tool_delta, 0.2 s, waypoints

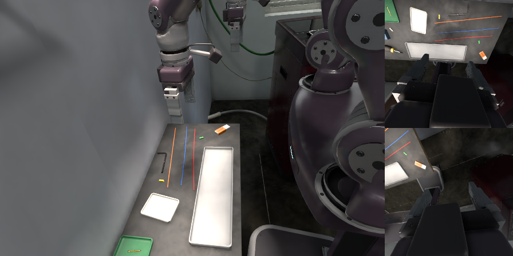R 134 252 828, 0 100 0, 29 0 96, 94. L -56 298 492, 0 100 0, 29 0 96, 94. Base. Camera 534, -7 59 80, 99 11 0

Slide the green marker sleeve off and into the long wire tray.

R501500500 L501502502500501499487 B500500500
